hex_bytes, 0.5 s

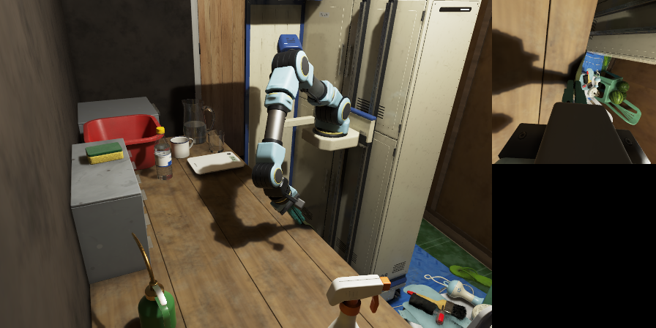R 182 650 952, 48 82 32, 69 -58 43, 3. Camera 676, 0 43 90, 100 -1 0

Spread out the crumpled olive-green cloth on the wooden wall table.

86C69573B8237DE81DEF9
